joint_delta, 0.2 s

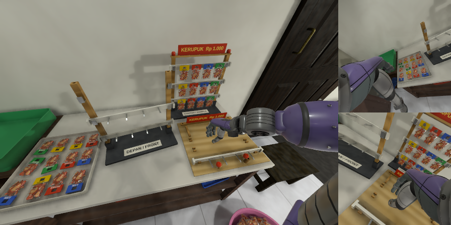R joints 109 112 -108 136 40 -38 64, 343 -388 849, 5 12 -99, 97 -25 1, 20, tips 15 29 125, 21 64 126, 4 64 125, -13 65 121. L joints 24 85 54 130 95 -101 37, 356 343 1140, 0 0 -100, -100 0 0, 96, tips 15 12 123, 21 -106 124, 4 -106 125, -13 -107 122. Torso joints 387. Base. Head -32 40. Camera 172 -45 1276, 65 -41 -64, -53 -85 0

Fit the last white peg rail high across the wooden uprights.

R472551451463464589483499t500500500i499500500m500500500r500500500 L500501500500501500500500 B500500500
